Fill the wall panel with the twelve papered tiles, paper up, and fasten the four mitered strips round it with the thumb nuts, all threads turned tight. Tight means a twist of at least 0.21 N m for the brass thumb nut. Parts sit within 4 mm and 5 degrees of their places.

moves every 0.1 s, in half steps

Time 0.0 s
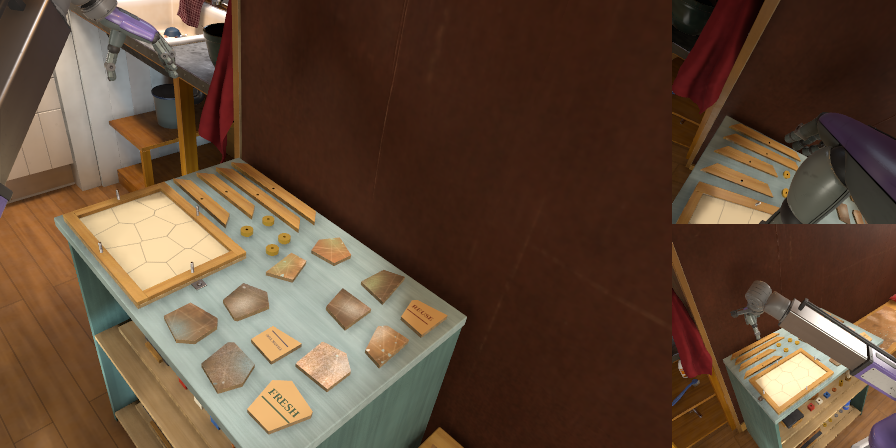C536 R415597499500600500586500551093t515490622i521603619m504605623r487605619l472601598e390561460

R501498498
hold
Ri501500500r500493502l500498501
Ri502500500m501500500r500464501l501481507
Rm502500500r501441485l504457503
Ri502500500m502500500r503437465l509439482
Rr505459461l509450468
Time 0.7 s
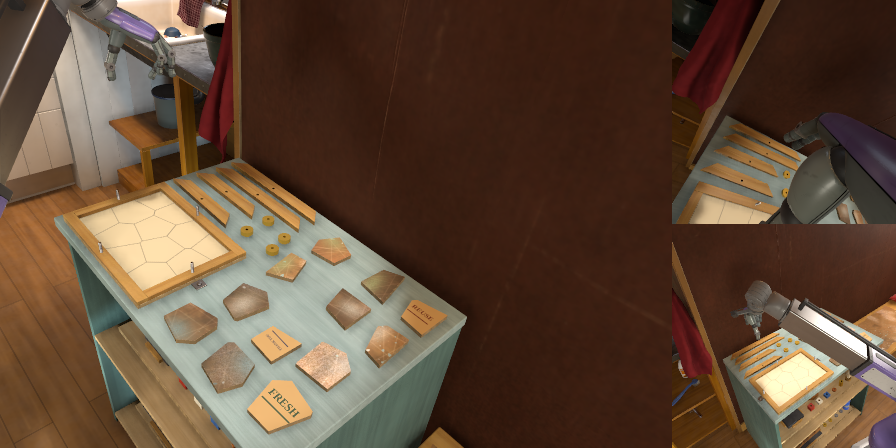C536 R415597499500600500586500551093t515490622i523603619m506605623r488549609l475561603e390561460

Rr503483470
Rr501497490l503492483
Rr500499497l502498494
Rr500499497
Rr500499496l501499498
Rr500499498e499500502
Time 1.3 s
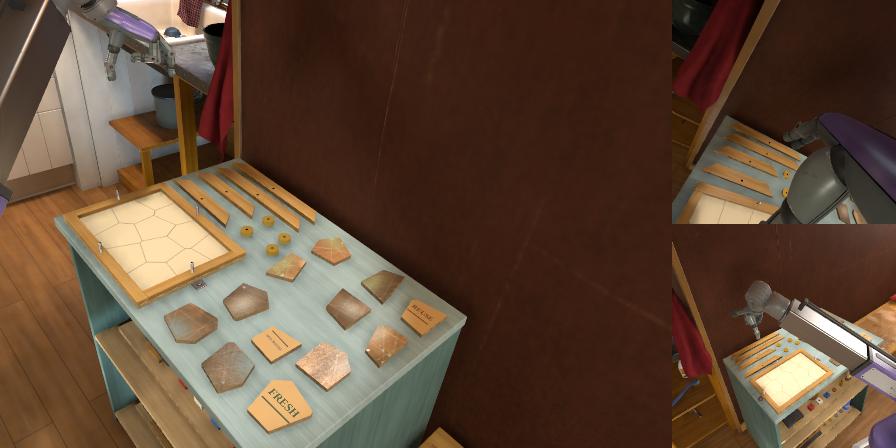C536 R415597499500600500586500551093t515490622i524603619m506605623r491532580l482533571e390561460

Rr500500498
Re499500502
Re499500502
R499500497
Re498500499
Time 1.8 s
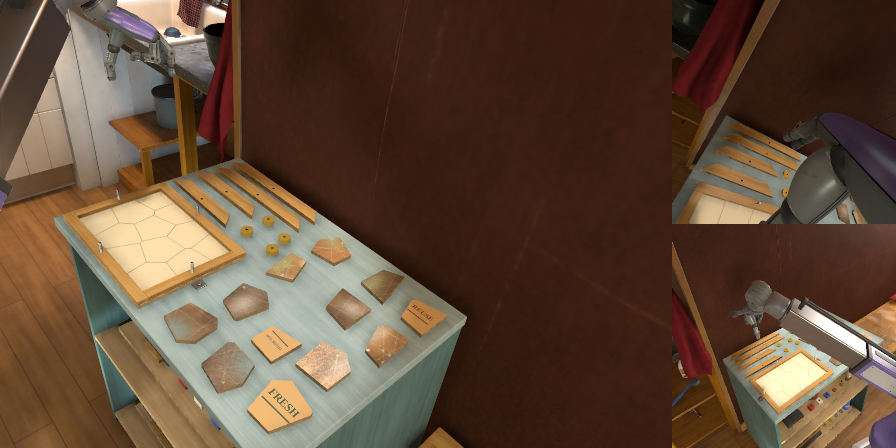C536 R415597499500600500586500551093t515490622i524603619m506605623r491532579l482532570e390561460

Re500500500
Re500496500
Re500498500
Re500498500
Re500496500
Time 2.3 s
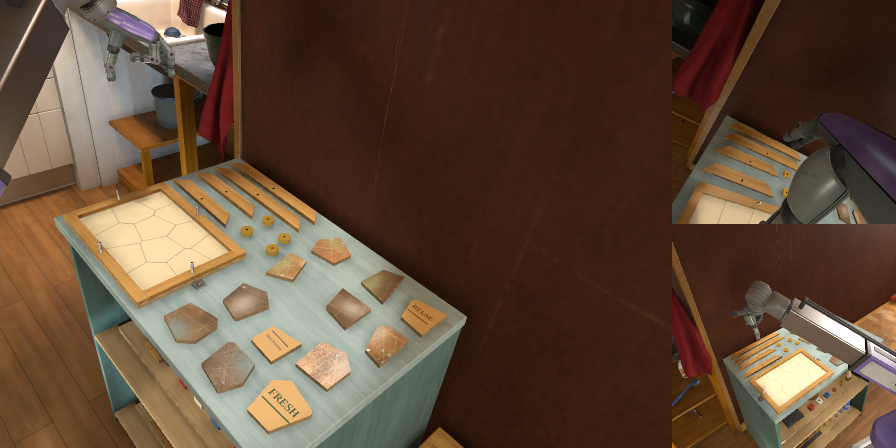C536 R414598499500600500586500551093t515490622i524603619m506605623r491532579l482532570e390560460

Re500496500
Re501496498
Re500498500
Re500496500
Re498494499
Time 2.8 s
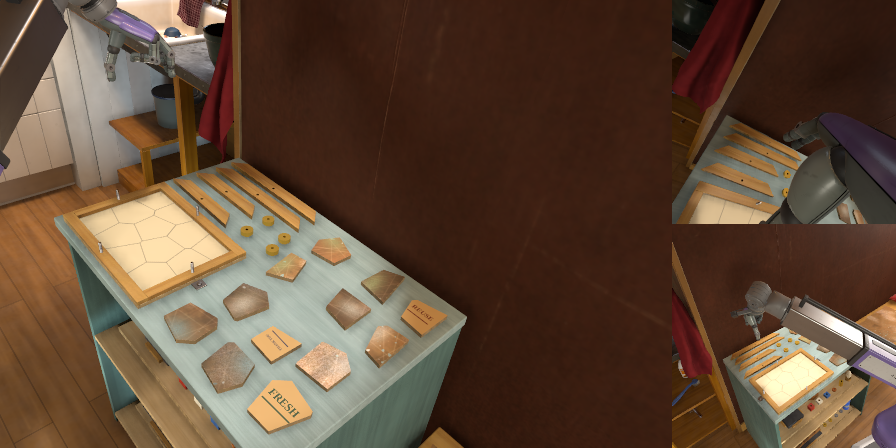C536 R414598499500600500586500551093t515490622i524603619m506605623r491532579l482532570e390559459

Re500496500
Re498496499
Re500496500
Re500496500
Re500496500
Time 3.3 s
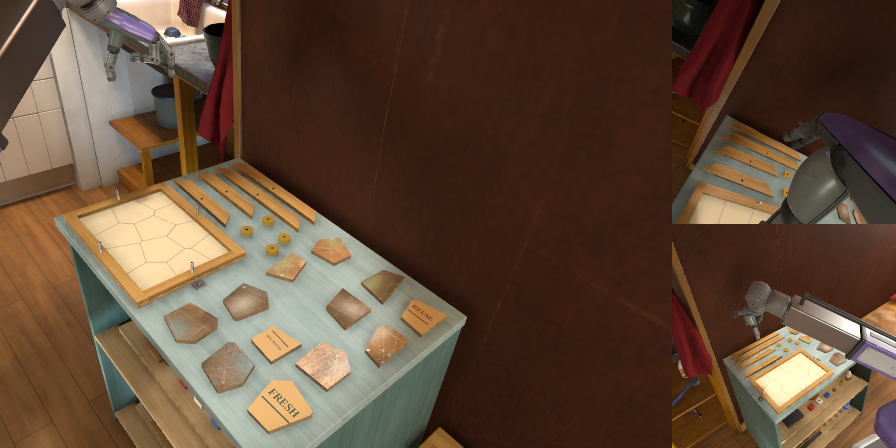C536 R414598499500600500586500551093t515490622i524603619m506605623r491532579l482532570e390558459

Re500496500
Re500496500
Re500496500
Re500496500
Re500496500
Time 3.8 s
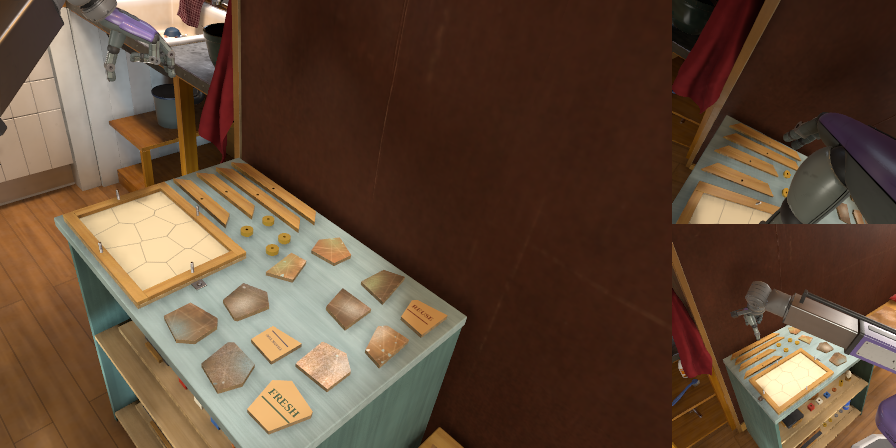C536 R414598499500600500586500551093t515490622i524603619m506605623r491532579l482532570e390557458

Re498494499
Re500494500
Re500494500
Re498494499
Re498494499
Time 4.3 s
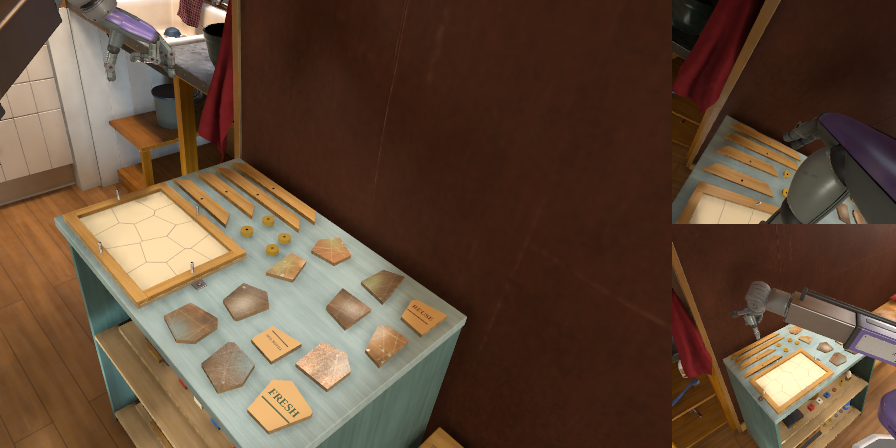C536 R415598499500600500586500551093t515490622i524603619m506605623r491532579l482532570e390555457

Re500496500
Re500494500
Re500494500
Re500494500
Re500494500
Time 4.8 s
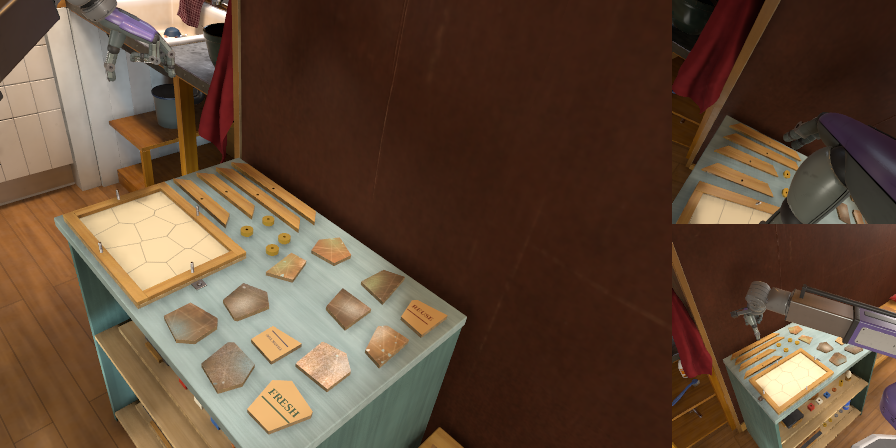C536 R415598499500600500586500551093t515490622i524603619m506605623r491532579l482532570e390554457

Re500494500
R501496498e500492500
Re500494500
Re498494499
Re498494499
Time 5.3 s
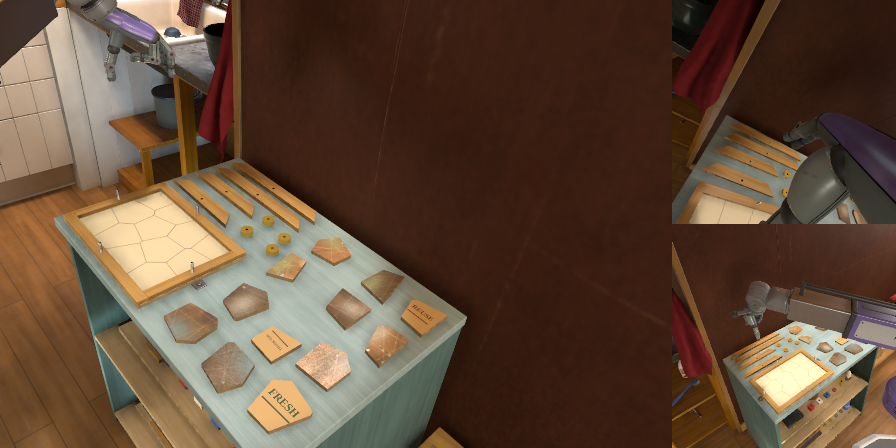C536 R415598499500600500586500551093t515490622i524603619m506605623r491532579l482532570e390553457

Re498494499
R502496496e497496501
Re500496500
hold
Re499498502
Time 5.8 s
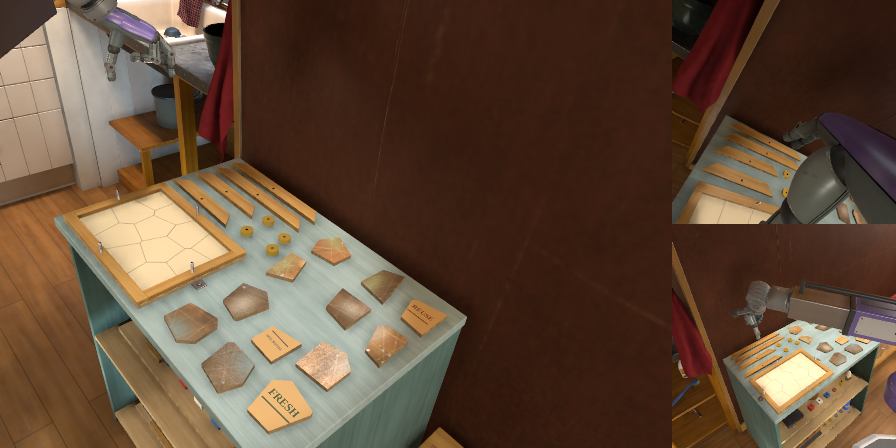C536 R415597499500600500586500551093t515490622i524603619m506605623r491532579l482532570e390552456

hold
hold
hold
hold
hold
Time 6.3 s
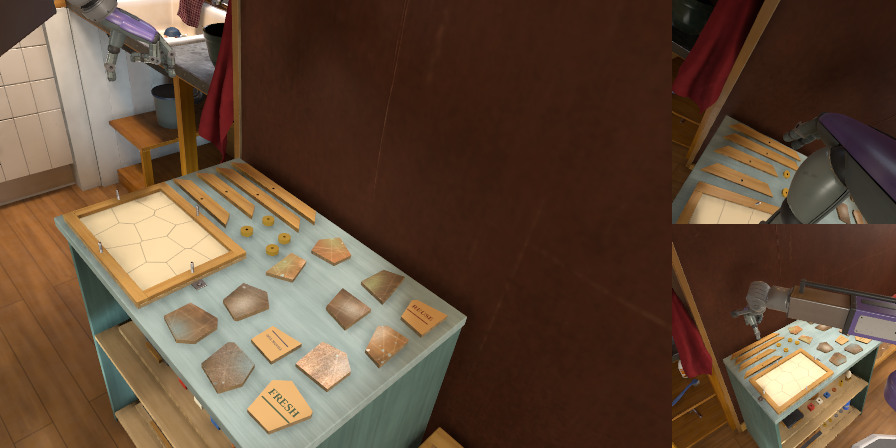C536 R415598499500600500586500551093t515490622i524603619m506605623r491532579l482532570e390551456

R515504480500490500500t500501500i500499500m500499500
R531514459500480500500t500505500i500496501m500495500
R550524434502468501500t500508500i500493502m500492500
R562530422502460501500i500495502m500494500
R573538412500454500500t500513500i499494502m500492500r500499498l500500499
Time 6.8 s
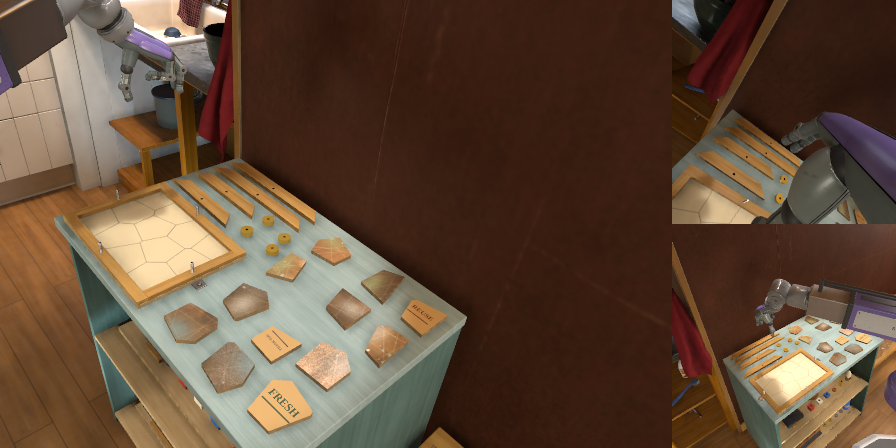C536 R425603486500600500572500570085t515498622i524597621m506598623r491532579l482532570e400556442

R579542408500452500500t500501500i500496501m500499500r500500499l500501500
R583544407500450500500t500502500i500498501m500497500
R584542410500450500500t500504500i500499500m500497500l500500501
R584544410500450500500t500501500m500498500
R581544408501450498500
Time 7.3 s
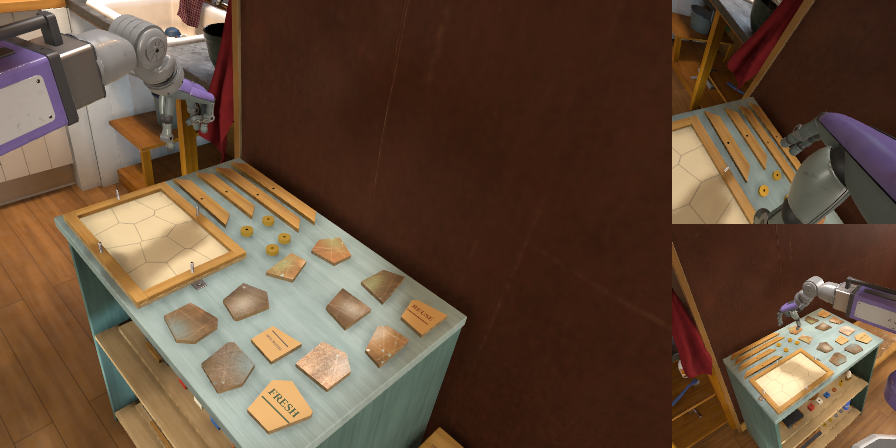C536 R445614464499600500536500593075t515504622i524594622m506593623r491532578l482532570e424565417

R578544405501452498500t500497500
R578544405498452499500t500498500
R576546404498452499500
R574548403500452500500
R571550400500452500500
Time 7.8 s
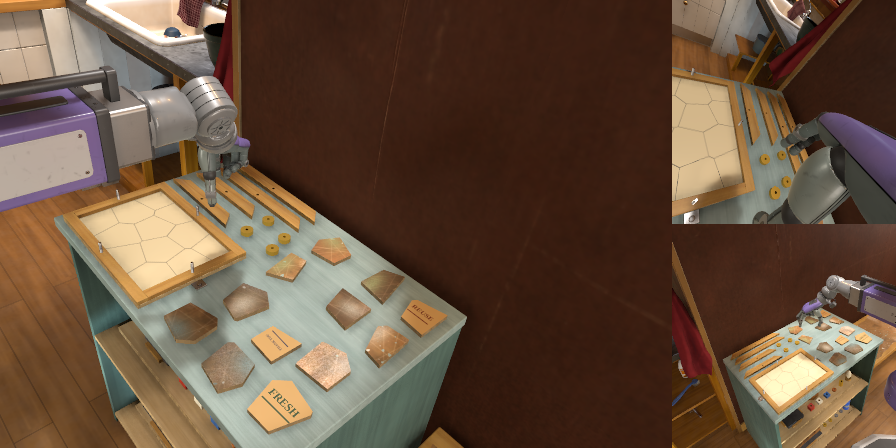C536 R464626441500600501496499600077t515501622i524594622m506594623r491532578l482532570e448575397

R567550400498452499500
R566554402498452499500
R565556404498452499500
R569560406498452499500
R567560409498454499500
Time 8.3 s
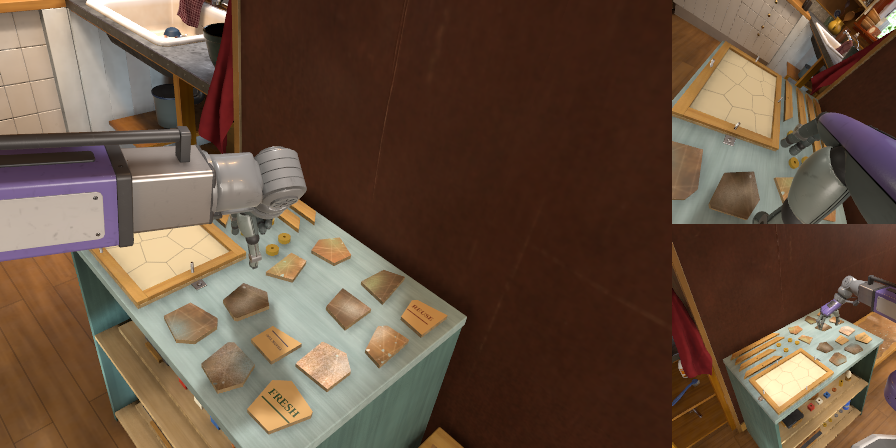C536 R481641417500600501457499590077t515501622i524594622m506594623r491532578l482532570e472586382

R564562417498456499500
R561562424498460499500
R552558435496466498500
R543554446496472498500
R529546462498480499500
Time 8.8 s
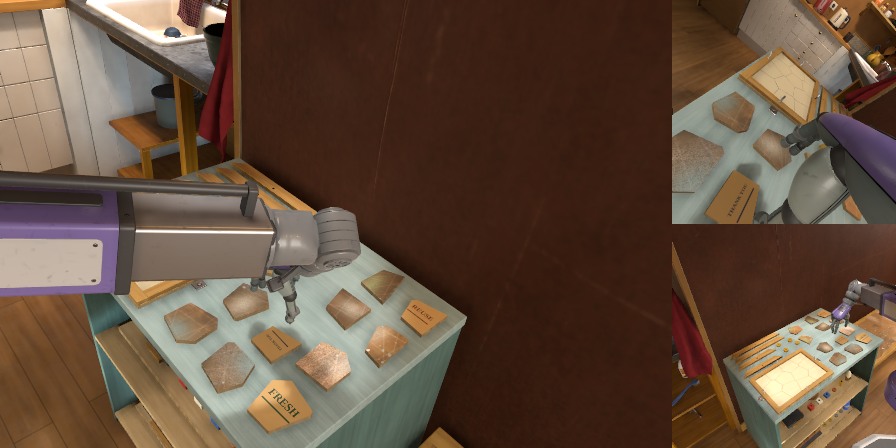C536 R494655401500600501432499574077t515501622i524594622m506594623r491532578l482532570e491599374

R519538476498486499500
R507522488
hold
hold
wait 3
R499498497
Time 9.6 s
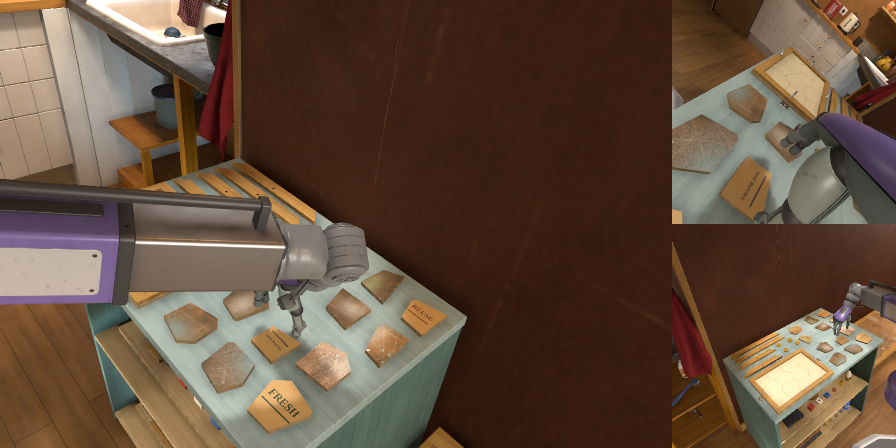C536 R496659399500600500429500571077t515501622i524594622m506594623r491532578l482532570e495604373

R499496497
hold
hold
hold
R497518497
R495538496
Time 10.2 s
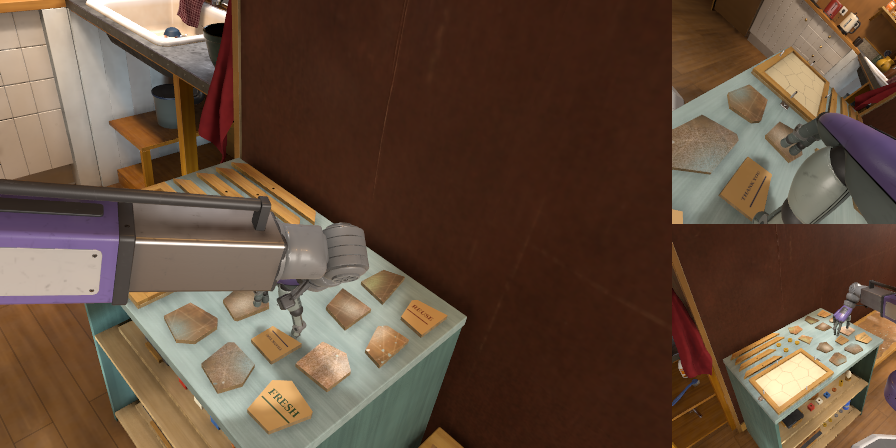C536 R496660399500600500429500571077t515501622i524594622m506594623r491532578l482532570e495604373

R495550496499500502500
R495544496
R497528497
hold
R498500499
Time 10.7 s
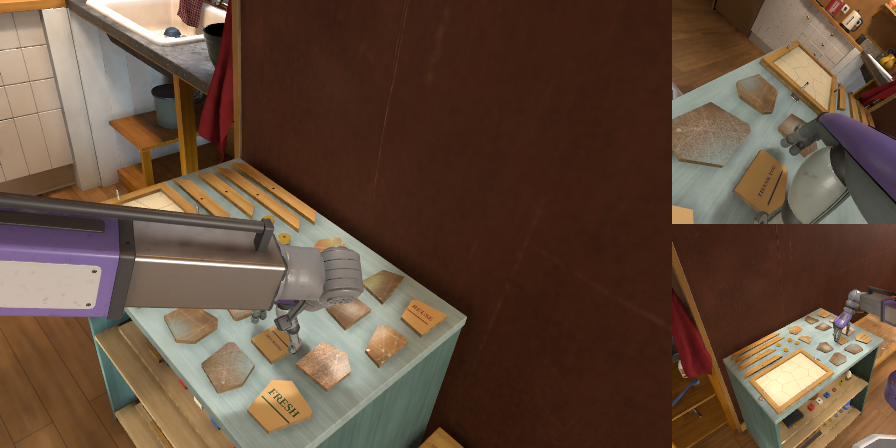C536 R495669398499600500429500571077t515501622i524594622m506594623r491532578l482532570e495612373

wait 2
R499500497
R498504499501500498500
R498508499
R498510499
R501510498
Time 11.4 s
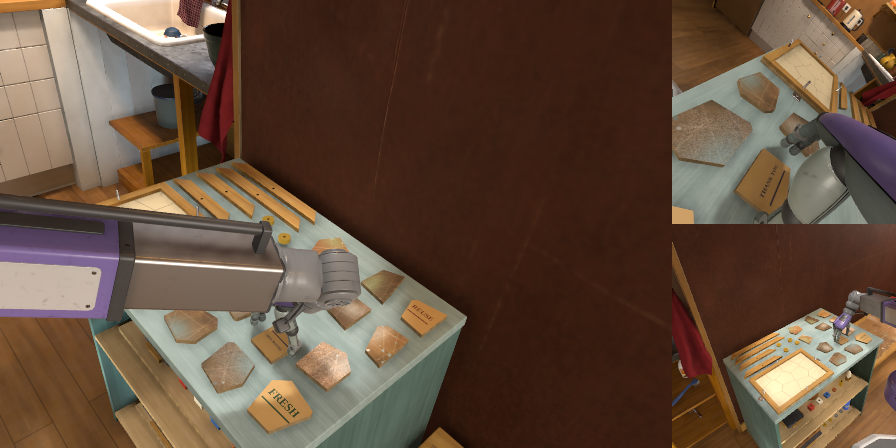C536 R494671398500600500429500571077t515501622i524594622m506594623r491532578l482532570e494613373

R501510498
R500510500
R498510499
R498510499
R499510497
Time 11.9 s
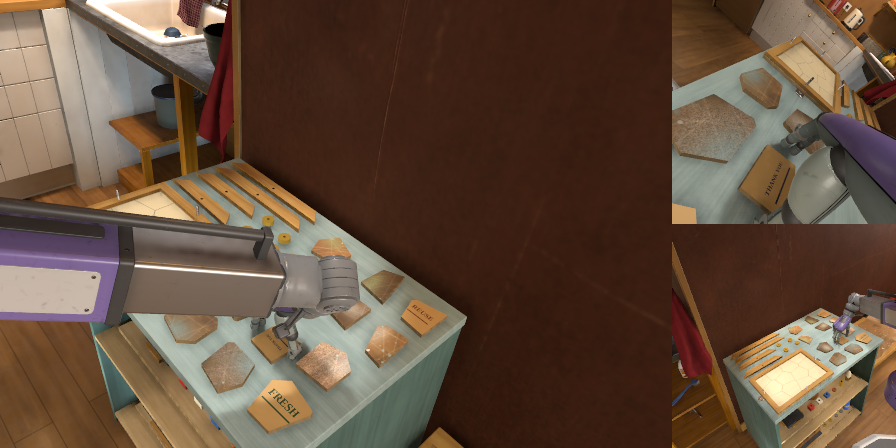C536 R495674398500600500429500571077t515501622i524594622m506594623r491532578l482532570e494616373

R499510497
R499510497
R498498499
hold
hold
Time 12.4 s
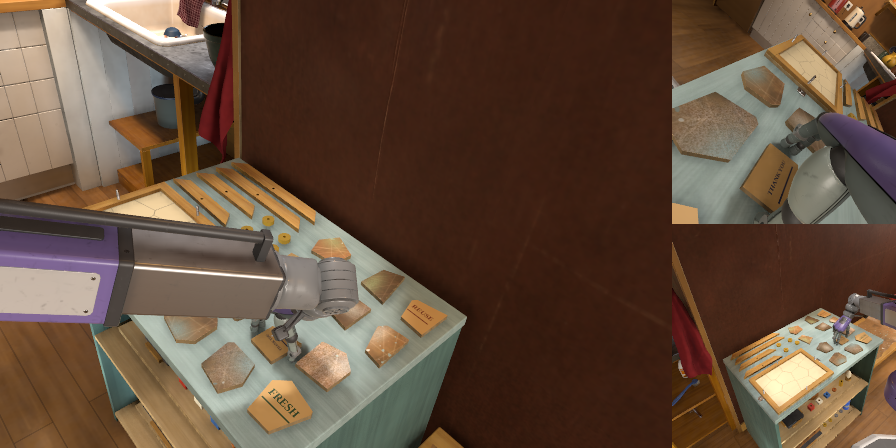C536 R494675398500600500429500571078t515501622i524594622m506594623r491532578l482532570e494617373

hold
R501498498
hold
Rt500501500i500494501m500499500
Rt500504500i500489501m500496500
R498500499t500505500i500489501m500495500
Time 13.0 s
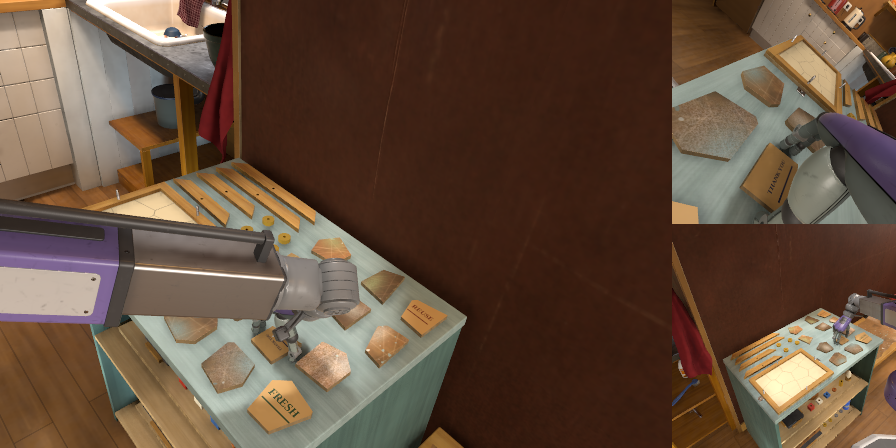C536 R495675398500600500429500571074t515502622i524589623m506593623r491532578l482532570e494617373

Ri500492501m500495500
Rt500504500i500493500m500495500
Rm500495500
Rt500504500i500498500m500495500
Rt501500500i500504500m500495500
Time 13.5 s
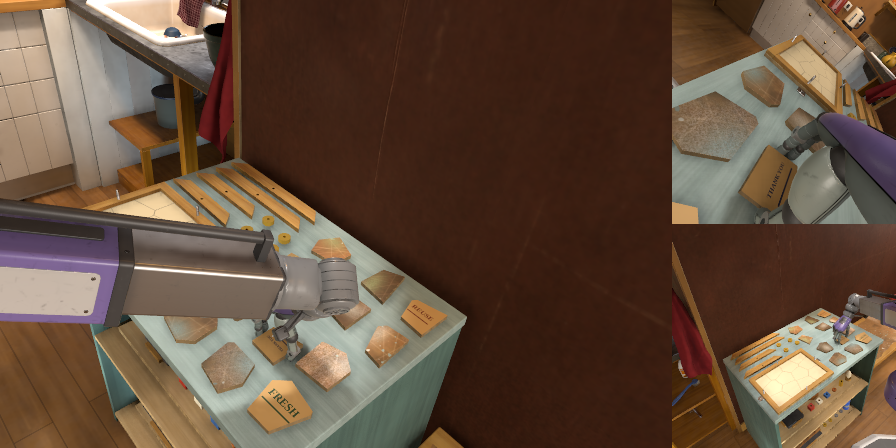C536 R495675398500600500429500571062t515505622i524580623m506585623r491532578l482532570e494617373

Rt500499500m500495500
Rm500495500
Rm500495500
Rm500498500
Rt500507500i500498500r500499498l501500499
Rr500499496l501500497
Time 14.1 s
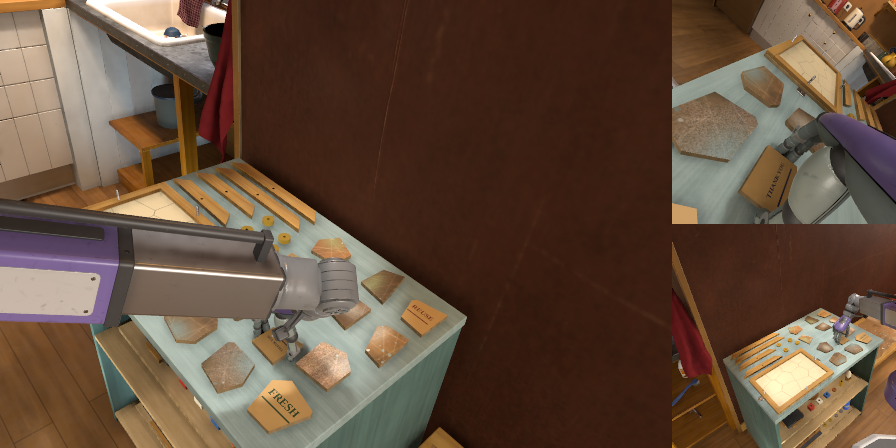C536 R494675398500600500429500571063t515504622i524583623m506580623r491532578l482532570e494617373

Ri500497500m500498499l502499496
Rt500506499i500497500m500495499r500499496
Ri500497500m500493499r500499496l501500497
hold
Rm500495499r500499496
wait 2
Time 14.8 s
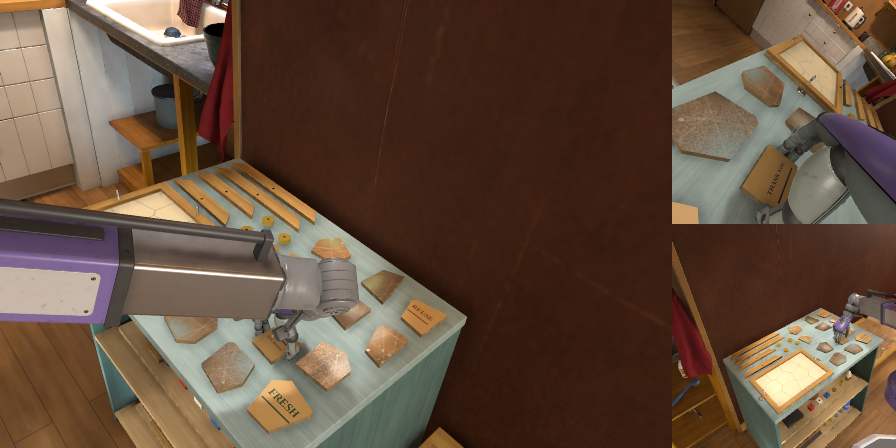C536 R495675398500600500429500571057t515508622i524581623m506580623r492530572l482531564e494617373

R498474499
R494448504500504500500
R479424524500522500500
R460420548498544499500
R441440572498566499500
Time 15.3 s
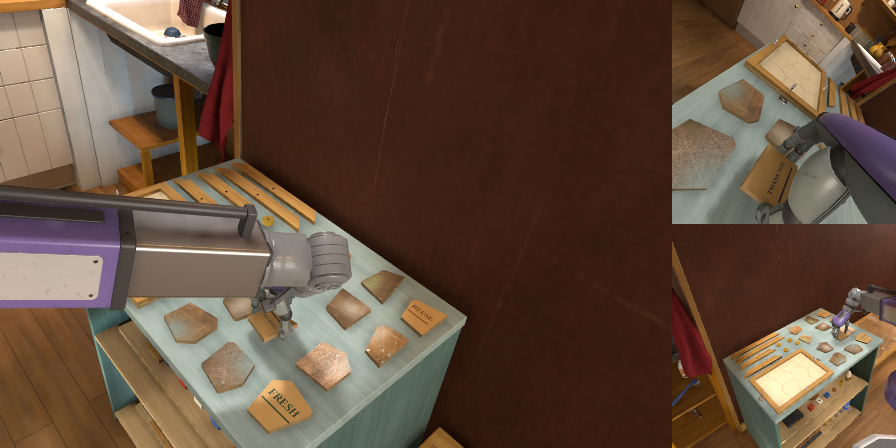C536 R491662403501600499440501580057t516509622i524581623m506580623r492530572l482531564e488606374

R432466588498578499500
R433486600499584497500
R437494606499586497500
R434498607498588499500
R431500605498588499500
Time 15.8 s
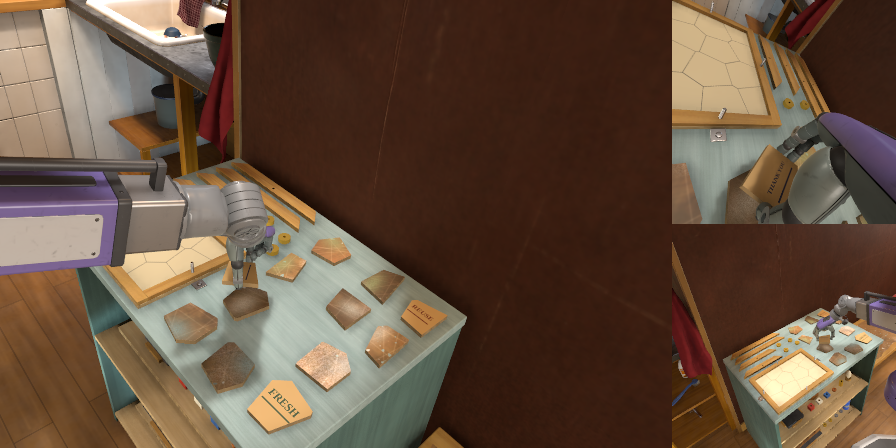C536 R475658427499600495506505600056t516509622i524581623m506580623r492530572l482531564e457600387

R426500601498584499500
R423498598501582498500t498503500r500500498l501500500
R422498595500582500500
R420498594500584500500
R418498589499584502500
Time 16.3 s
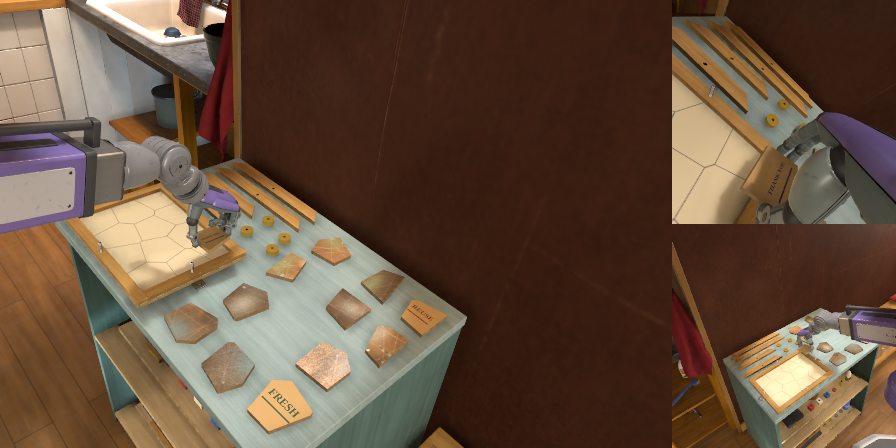C536 R456658451495600494570508571057t514509623i524581623m506580623r492530571l483531563e428600411

R417498582499586502500
R416498579501588503500
R418498580501586503500
R421498583501586503500
R423498587500586504500
